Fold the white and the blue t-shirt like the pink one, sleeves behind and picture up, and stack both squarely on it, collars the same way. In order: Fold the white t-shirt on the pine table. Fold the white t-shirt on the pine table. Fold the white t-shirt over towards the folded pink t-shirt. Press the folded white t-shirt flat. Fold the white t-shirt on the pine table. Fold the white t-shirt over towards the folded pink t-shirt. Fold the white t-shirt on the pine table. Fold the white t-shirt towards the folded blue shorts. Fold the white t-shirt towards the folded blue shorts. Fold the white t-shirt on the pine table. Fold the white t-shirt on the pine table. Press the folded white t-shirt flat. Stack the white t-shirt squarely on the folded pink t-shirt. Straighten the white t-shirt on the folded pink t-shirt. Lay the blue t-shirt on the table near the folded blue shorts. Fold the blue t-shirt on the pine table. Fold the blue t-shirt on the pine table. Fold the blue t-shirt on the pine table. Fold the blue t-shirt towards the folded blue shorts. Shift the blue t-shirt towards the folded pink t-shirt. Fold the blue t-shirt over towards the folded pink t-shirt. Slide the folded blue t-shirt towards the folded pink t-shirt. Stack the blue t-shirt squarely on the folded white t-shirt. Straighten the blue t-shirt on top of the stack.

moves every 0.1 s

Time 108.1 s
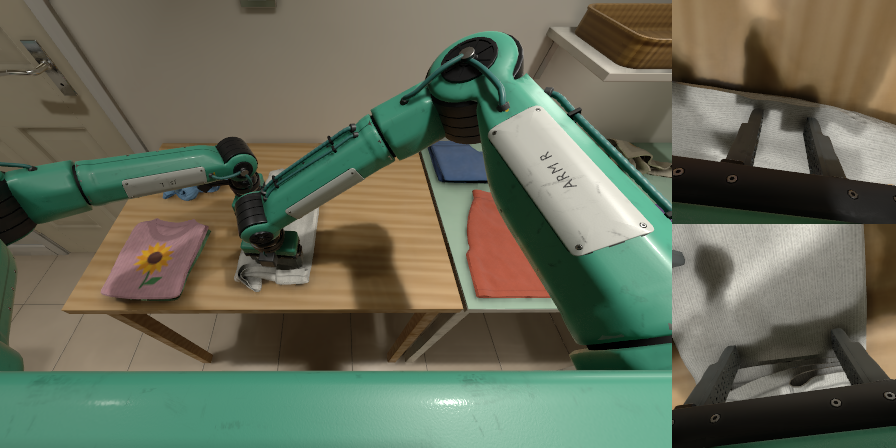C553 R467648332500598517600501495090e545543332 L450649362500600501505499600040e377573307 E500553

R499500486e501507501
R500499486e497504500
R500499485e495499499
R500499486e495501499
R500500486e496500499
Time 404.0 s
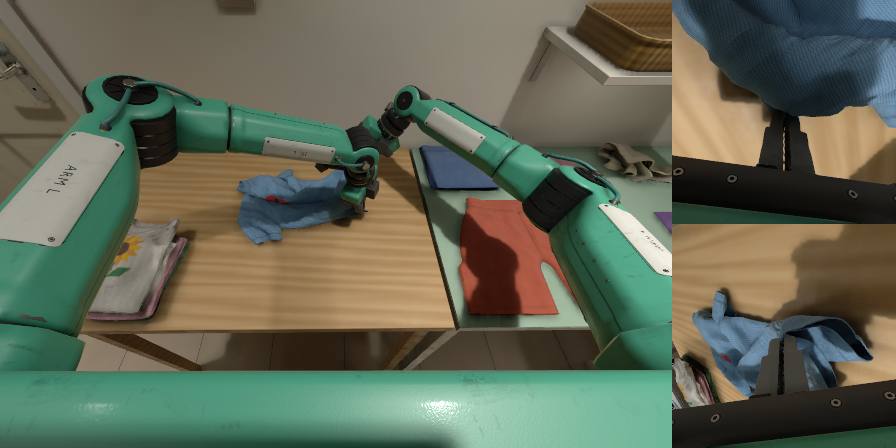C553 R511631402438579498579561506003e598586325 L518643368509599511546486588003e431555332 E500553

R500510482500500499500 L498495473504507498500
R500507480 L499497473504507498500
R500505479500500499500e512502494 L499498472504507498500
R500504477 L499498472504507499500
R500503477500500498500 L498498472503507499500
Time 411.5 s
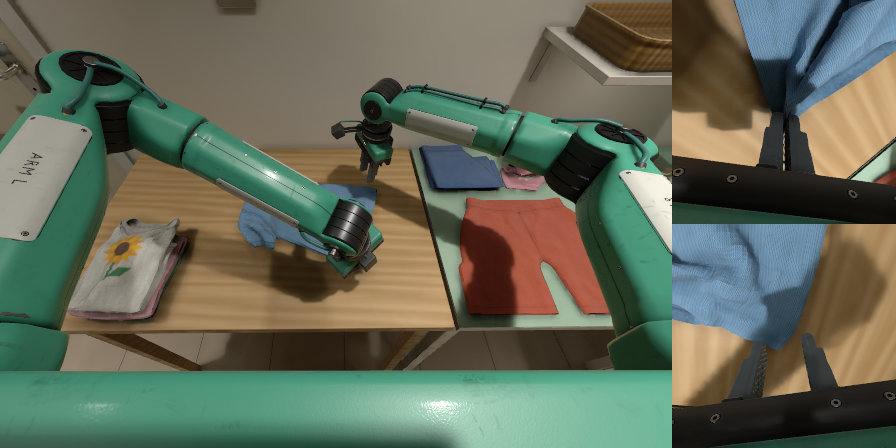C553 R522630390495600507461492592034e599568329 L518641326520595523572469563003e425548331 E500553

hold
R499499499
R499499499500500500500
R500500499
R502504498499499499500
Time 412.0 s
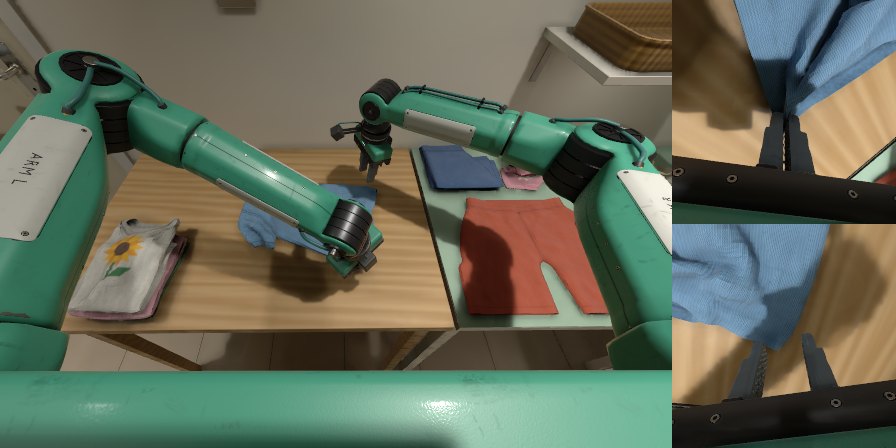C553 R522630390496600507460492591034e598568329 L518641326520595523572469563003e425548331 E500553

R504509497499497498500
R505516497498496498500
R506521497498497498500
R505524496497498498500
R503524497
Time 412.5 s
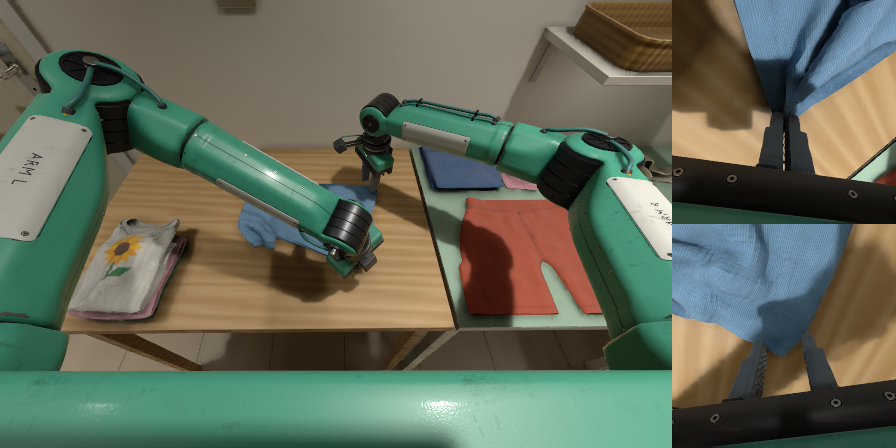C553 R524640389500600503455497589034e597573329 L518641326520595523572469563003e425548331 E500553

R501519498e494508501
R501513498499500500500
R500505499
hold
R499499499
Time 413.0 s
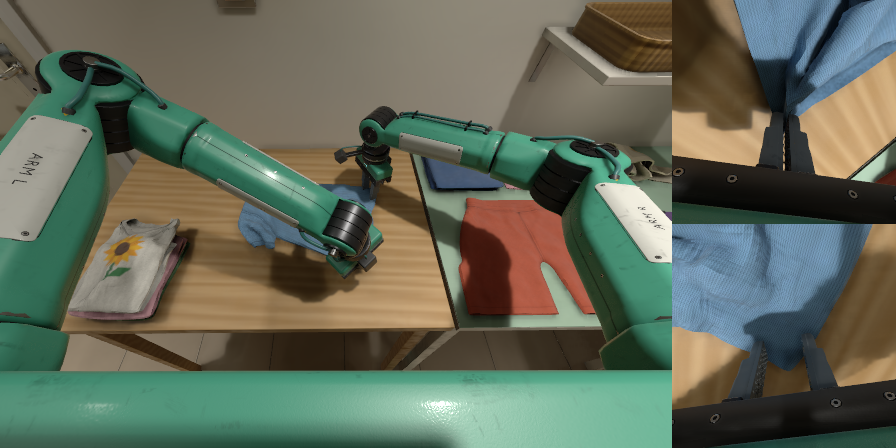C553 R525646389500600501455499589034e596575329 L518641326520595523572469563003e425548331 E500553

R500499499
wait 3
R500500499
R500501499
R500502499
R499502499
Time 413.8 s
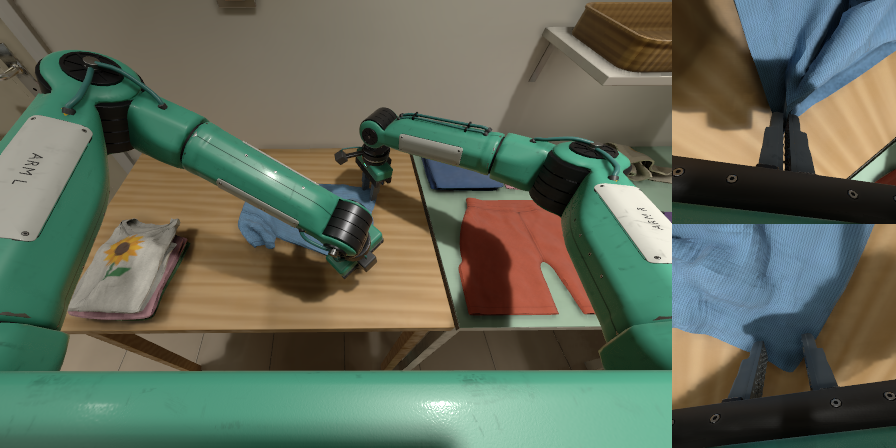C553 R525647389500600501455499589034e596576329 L518641326520595523572469563003e425548331 E500553

R499502499
R500503499
hold
R500502499
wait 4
R499502499501500500496
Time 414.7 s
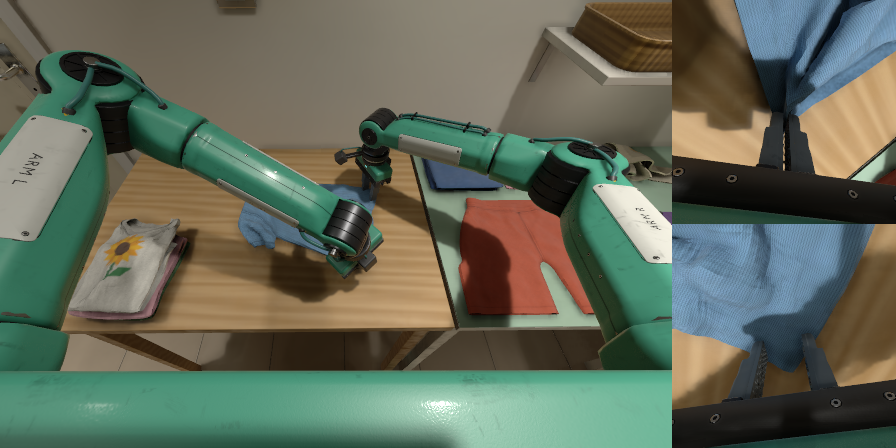C553 R525647389500600501455499589034e596576329 L518641326520595523572469563003e425548331 E500553

hold
R500502499500500500497
hold
R500502499500500500496
hold
